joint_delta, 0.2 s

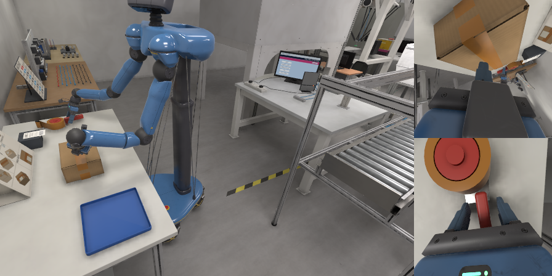R joints 44 32 54 23 -70 122, 572 -571 22, 46 7 -89, 16 -99 0, 60. L joints 6 17 97 44 -112 63, 522 118 153, 0 -64 -77, 78 -48 40, 0. Torso joints 682. Base. Camera 474 1246 870, -46 -71 -53, -86 51 6

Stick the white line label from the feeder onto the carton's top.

B500500500
